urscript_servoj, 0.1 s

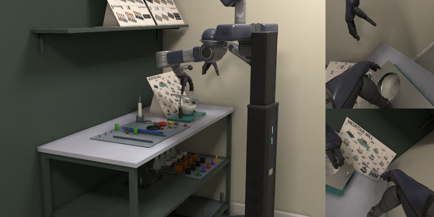R joints 83 61 -62 106 59 -85 8, 457 -398 275, 0 0 -100, 100 -1 0, 96, tips 15 -12 123, 21 106 124, 4 106 125, -13 107 122, -28 104 102. L joints -1 80 -94 59 107 -49 -37, 495 -166 181, -2 -4 -100, -4 100 -4, 96, tips 16 12 123, 24 -106 124, 6 -107 126, -10 -40 66, -22 -40 59. Torso joints 703. Base. Camera -1105 2174 644, 60 -78 -20, -79 -61 -1
servoj([1.4435, 1.0575, -1.0867, 1.8569, 1.0344, -1.4830, 0.1399]) # right
rq_move(0) # right
set_thumb([0.015, -0.012, 0.123]) # right
set_index([0.021, 0.106, 0.124]) # right
set_middle([0.004, 0.106, 0.125]) # right
set_ring([-0.013, 0.107, 0.122]) # right
set_little([-0.028, 0.104, 0.102]) # right
servoj([-0.0112, 1.4003, -1.6322, 1.0324, 1.8643, -0.8482, -0.6463]) # left
rq_move(0) # left
set_thumb([0.016, 0.012, 0.123]) # left
set_index([0.024, -0.106, 0.124]) # left
set_middle([0.006, -0.107, 0.126]) # left
set_ring([-0.010, -0.040, 0.066]) # left
set_little([-0.022, -0.040, 0.059]) # left
set_torso([0.703])
set_base([0.000, 0.000, 0.0000])

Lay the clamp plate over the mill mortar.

servoj([-0.0133, 1.3872, -1.6327, 1.0252, 1.8579, -0.8412, -0.6549]) # left
set_thumb([0.015, 0.013, 0.123]) # left
set_middle([0.006, -0.107, 0.125]) # left
set_little([-0.021, -0.040, 0.059]) # left
